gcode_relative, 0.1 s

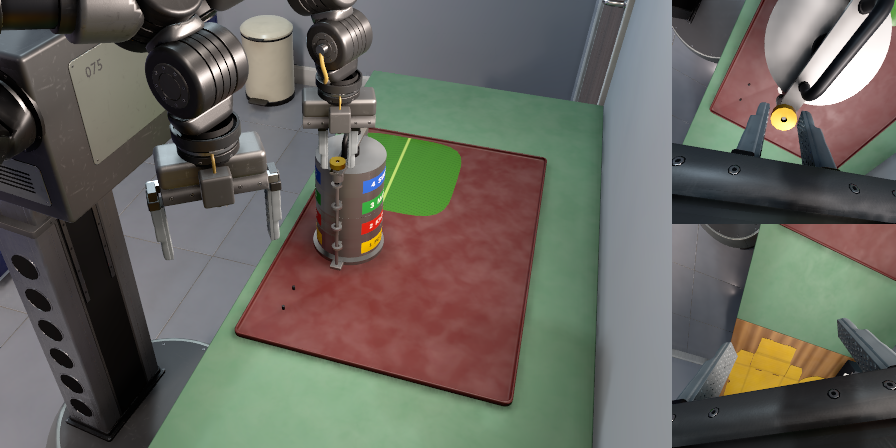R 440 -240 361, 0 0 -100, 76 65 0, 110. L 434 111 246, -1 0 -100, 90 45 0, 32. Base. Camera 789 -718 867, -30 70 -64, 92 40 1

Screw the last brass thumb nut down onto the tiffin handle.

T2 G91 G1 X0.0 Y0.0 Z0.0 A0.0 B0.0 C11.9 S31.8
